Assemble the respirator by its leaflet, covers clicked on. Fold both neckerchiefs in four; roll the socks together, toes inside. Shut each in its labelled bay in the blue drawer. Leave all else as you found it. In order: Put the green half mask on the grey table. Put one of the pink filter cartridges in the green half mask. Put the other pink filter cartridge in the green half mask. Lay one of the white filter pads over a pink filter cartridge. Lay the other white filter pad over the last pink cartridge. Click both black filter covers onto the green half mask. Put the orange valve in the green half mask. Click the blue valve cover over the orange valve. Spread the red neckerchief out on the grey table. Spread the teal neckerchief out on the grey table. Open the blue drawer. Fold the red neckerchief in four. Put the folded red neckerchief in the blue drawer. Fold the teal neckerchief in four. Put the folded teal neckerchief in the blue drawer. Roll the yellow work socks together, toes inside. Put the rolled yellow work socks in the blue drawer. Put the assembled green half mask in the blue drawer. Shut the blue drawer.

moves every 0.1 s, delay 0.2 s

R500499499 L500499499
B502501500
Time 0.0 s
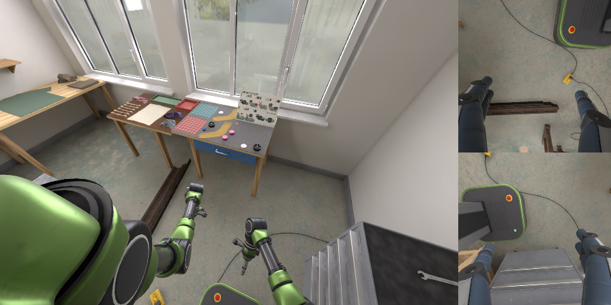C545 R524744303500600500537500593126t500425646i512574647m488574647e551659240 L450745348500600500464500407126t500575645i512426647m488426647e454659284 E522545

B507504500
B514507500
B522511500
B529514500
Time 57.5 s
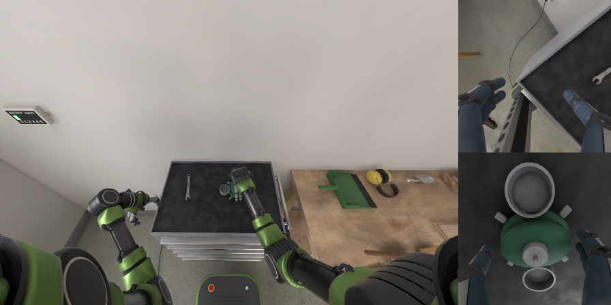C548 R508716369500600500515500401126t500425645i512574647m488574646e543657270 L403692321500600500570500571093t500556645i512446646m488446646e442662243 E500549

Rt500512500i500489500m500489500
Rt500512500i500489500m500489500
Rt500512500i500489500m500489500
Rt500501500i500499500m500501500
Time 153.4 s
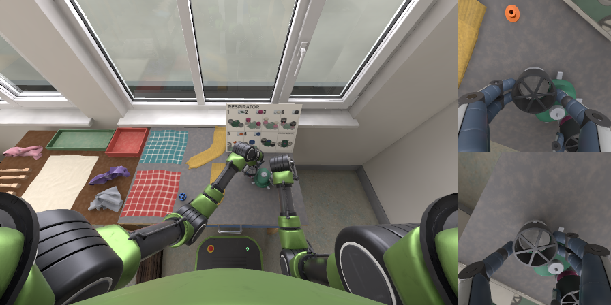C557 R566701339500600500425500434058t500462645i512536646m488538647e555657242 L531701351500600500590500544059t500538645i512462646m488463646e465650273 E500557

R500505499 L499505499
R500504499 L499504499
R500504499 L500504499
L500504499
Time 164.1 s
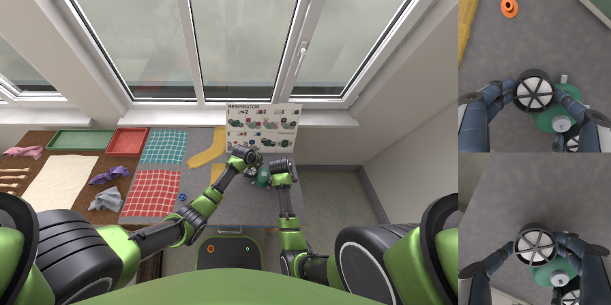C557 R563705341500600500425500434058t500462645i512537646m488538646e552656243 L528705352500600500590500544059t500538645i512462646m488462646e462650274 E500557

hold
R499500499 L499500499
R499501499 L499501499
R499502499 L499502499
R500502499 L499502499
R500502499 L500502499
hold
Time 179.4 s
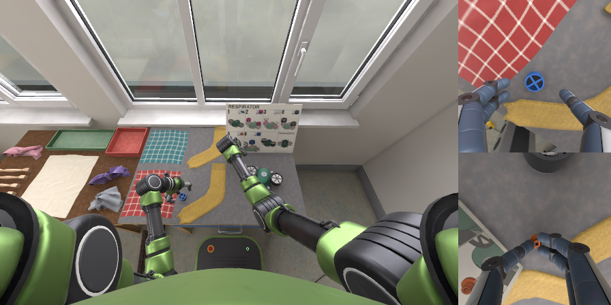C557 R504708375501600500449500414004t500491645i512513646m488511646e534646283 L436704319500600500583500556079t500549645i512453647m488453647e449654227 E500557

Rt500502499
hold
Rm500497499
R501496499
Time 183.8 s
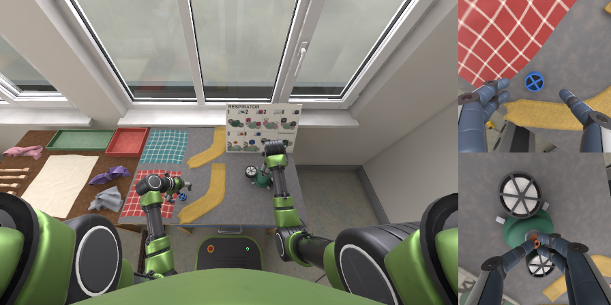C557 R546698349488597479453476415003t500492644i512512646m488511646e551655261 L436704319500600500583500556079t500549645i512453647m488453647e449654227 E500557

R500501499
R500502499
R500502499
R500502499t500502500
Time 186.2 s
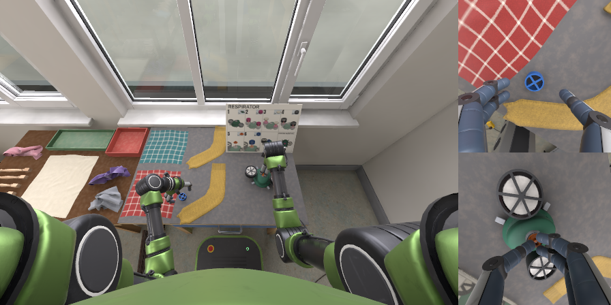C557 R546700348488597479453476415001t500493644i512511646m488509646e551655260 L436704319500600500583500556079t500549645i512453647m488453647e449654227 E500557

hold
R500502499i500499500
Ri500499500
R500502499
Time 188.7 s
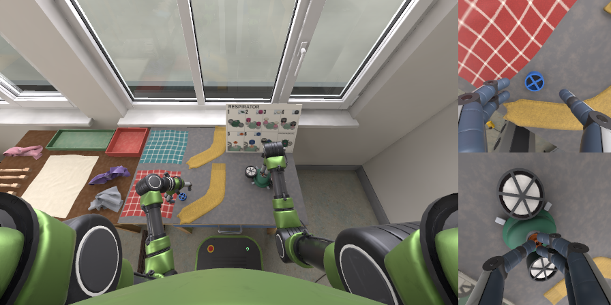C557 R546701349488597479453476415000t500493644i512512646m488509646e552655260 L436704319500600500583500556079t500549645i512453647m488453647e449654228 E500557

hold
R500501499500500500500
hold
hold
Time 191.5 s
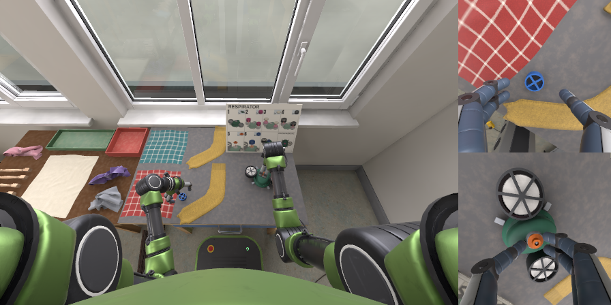C557 R546701348489597479453476415026t500478645i512521646m488521647e551655260 L436704319500600500583500556079t500549645i512453647m488453647e449654227 E500557

R501485498502501499500
R501487497504501498500
R502491497505501497500
R502494497506501497500
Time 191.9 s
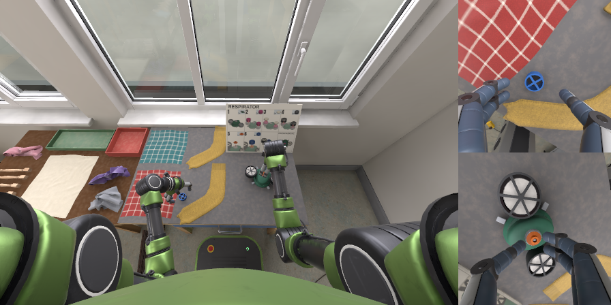C557 R546696348489598481452478415027t500478645i512521646m488521647e551655259 L436704319500600500583500556079t500549645i512453647m488453647e449654227 E500557

R503496497506502497500
R502497496506502497500
R502498497505502497500
R501498497504501497500
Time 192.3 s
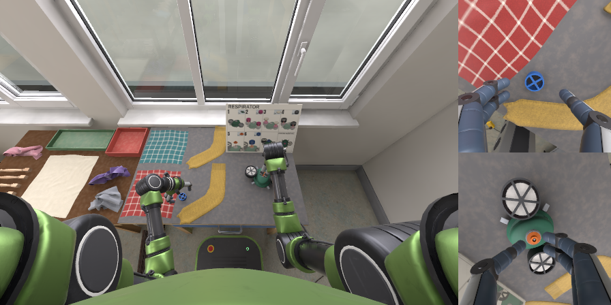C557 R547695348493599488450486414027t500477645i512521646m488521647e552656255 L436704319500600500583500556079t500549645i512453647m488453647e449654227 E500557

R501499497503501498500
hold
R501499499
hold
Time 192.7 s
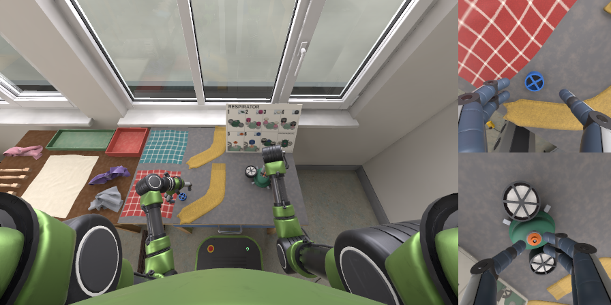C557 R547695347495600492449491415027t500477645i512521646m488521647e552656253 L436704319500600500583500556079t500549645i512453647m488453647e449654228 E500557

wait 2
R505497497502501499500 L500501499500501500500t500496500i500504500m500504500
R511494494503502498500 L500502499t500488500i500512500m500512500
R518491490505504497500 L500503500500502500500t500488500i500512500m500512500
R522490487505506496500 L500503500500503500500t500497500i500502500m500502500
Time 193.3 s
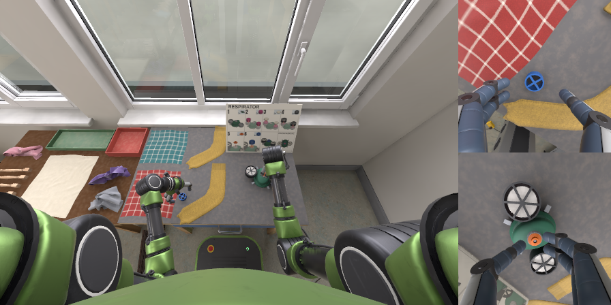C557 R548694347496600493448492415027t500477645i512521646m488521647e552656251 L436704319500600500583500556075t500547645i512455647m488454647e449654228 E500557

R525491484505507497500 L500504500500503500500t500494499i500505499m500505499
R527493483504508497500 L500505500501503500500t500498500i500501500m500502500
R528496481502509498500 L500506500501504500500t500493500i500505500m500505500
R528499480501509499500 L500506500t500499500i500502500m500502500
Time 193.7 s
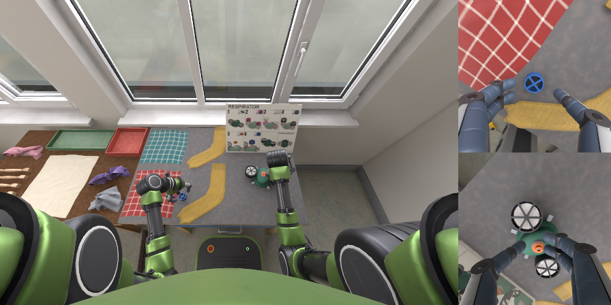C557 R556691343499600499442499418027t500477645i512521646m488521647e553656244 L436705319500600499585500553057t500537645i512463646m488463646e448654228 E500557

R527501479500509500500 L500507500500503500500t500496500i500503500m500503500
R527501479500509500500 L500508500500503500500t500502500i500500501m500499500
R527501478500509500500 L500509499i500499500m500499500
R527501479500509499500 L500509499t500502500i500499500m500499500
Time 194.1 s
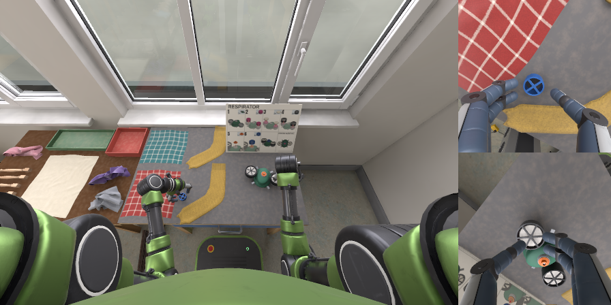C557 R565691336500600500434500425027t500477645i512521646m488521647e553656238 L436708320500600500587500550050t500533645i512466646m488466646e448655229 E500557

R525501480500509499500 L500509499
R523501483500508499500 L500508499
R519501486500506500500 L500506499
R514501489500505500500 L500505499
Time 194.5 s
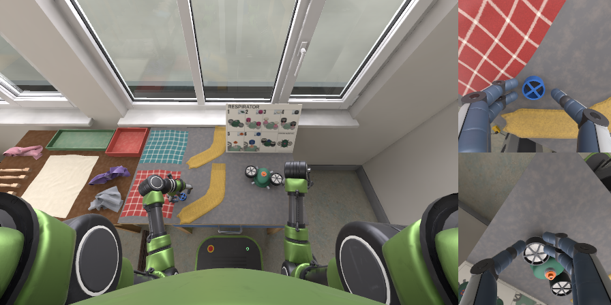C557 R574691330500600500426500432027t500477645i512521646m488521647e551655234 L436711320500600500587500549053t500535645i512465647m488466646e448655229 E500557

R508500493
hold
hold
hold
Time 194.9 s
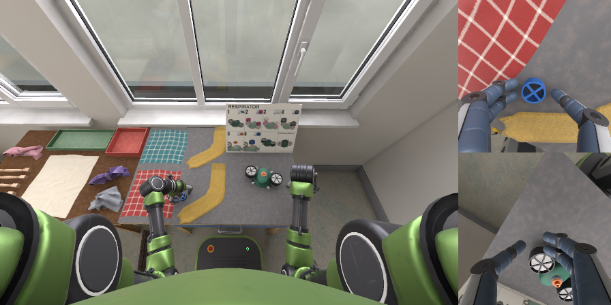C557 R579692326500600501423500436027t500477645i512521646m488521647e550655232 L436713320500600500587500549053t500535645i512465647m488466646e448655229 E500557

Lt500496500i500504500m500504500
Lt500488500i500512500m500512500
Li500512500m500512500
Lt500488500i500512500m500512500
Lt500492500i500508500m500508500
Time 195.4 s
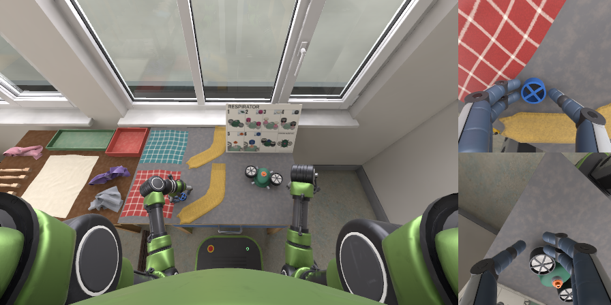C557 R579692326500600500423500436027t500477645i512521646m488521647e550655232 L436713319500600500587500549035t500526645i512474647m488474647e448655229 E500557

Lt500498499i500501499m500501499
L500500500t500495497i500503498m500503498
Lt500492496i500505497m500505497
hold
Lt500492498i500507498m500507498
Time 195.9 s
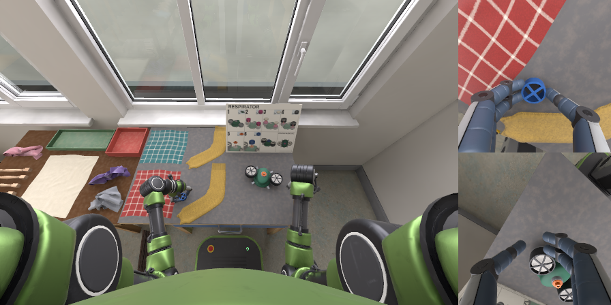C557 R579692326500600500423500436027t500477645i512521646m488521647e550655232 L436713320500600500587500549031t500524645i512476647m488476646e448655229 E500557

hold
hold
L502490499m500507499
L503479500
L505467500
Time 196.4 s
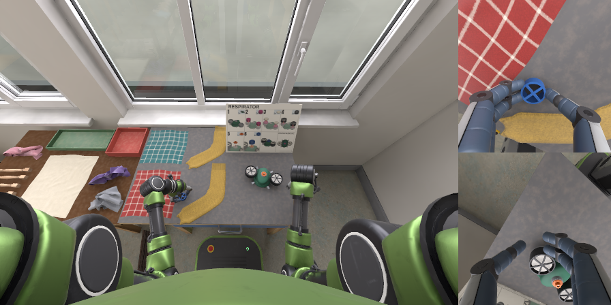C557 R579692326500600500423500436027t500477645i512521646m488521647e550655232 L436712320500600500587500549030t500524645i512476646m488476646e448655229 E500557

L506460500
L511457502
L518459504
L530471507
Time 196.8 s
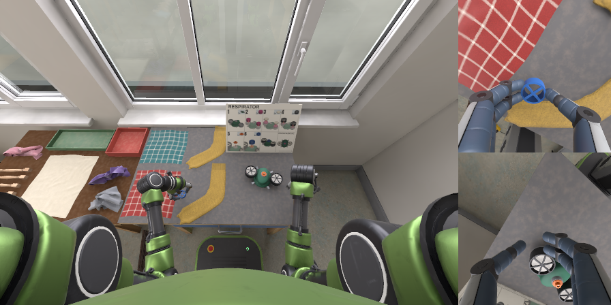C557 R579692326500600500423500436027t500477645i512521646m488521647e550655232 L438700320500600500587500549030t500524645i512476646m488476646e447655229 E500557

L541484509
L548494511500500500500
L550498512
L551499513
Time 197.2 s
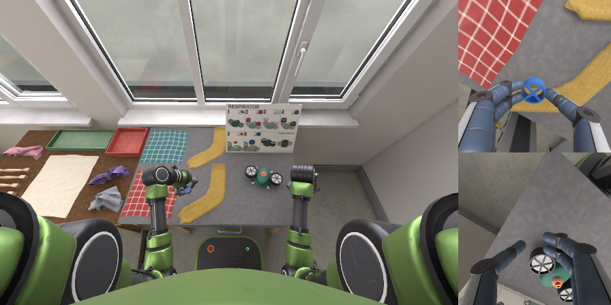C557 R579692326500600500423500436027t500477645i512521646m488521647e550655232 L450693323499600500587501549030t500524645i512476646m488476646e444655231 E500557

L551499513
L551499512
L551498512
L551498512
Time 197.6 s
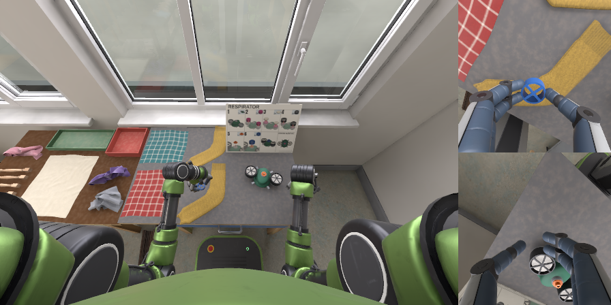C557 R579692326500600500423500436027t500477645i512521646m488521647e550655232 L468692328499600500587501549030t500524645i512476646m488476646e441656236 E500557

L551498512
L550499512
L550499512
L550498512
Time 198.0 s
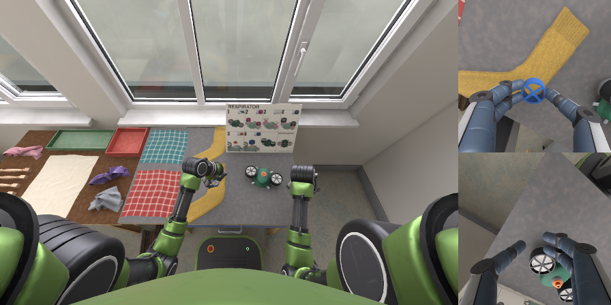C557 R579692326500600500423500436027t500477645i512521646m488521647e550655232 L485692332499600500587501549030t500524645i512476646m488476646e442656245 E500557

L551498512
L550498512
L550498512
L550498512
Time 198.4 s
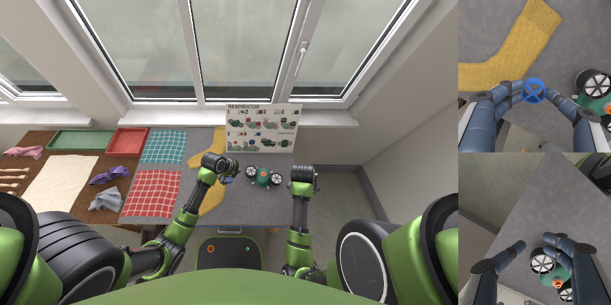C557 R579692326500600500423500436027t500477645i512521646m488521647e550655232 L502692337499600500587501549030t500524645i512476646m488476646e447656254 E500557

L551498512
L551499512
L550499513
L550499513
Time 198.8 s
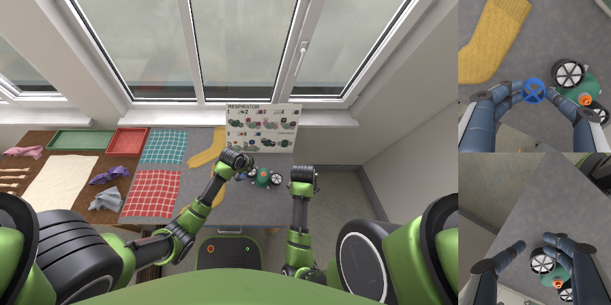C557 R579692326500600500423500436027t500477645i512521646m488521647e550655232 L519692341499600500587501549030t500524645i512476646m488476646e455654264 E500557

L549500512
L545504511
L539508509
L530510507
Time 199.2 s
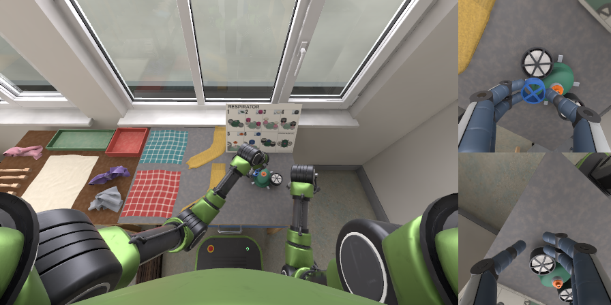C557 R582693324500600500423500437027t500477645i512521646m488521647e553656230 L541693344499600500587501549030t500524645i512476646m488476646e468650271 E500557

L522509505
L513506502
hold
hold
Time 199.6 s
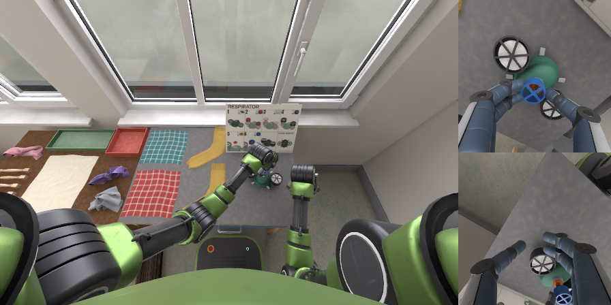C557 R581693324500600500423500437027t500477645i512521646m488521647e552656230 L548696346499600500587501549030t500524645i512476646m488476646e473647275 E500557

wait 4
L498499500m500508498
hold
hold
hold
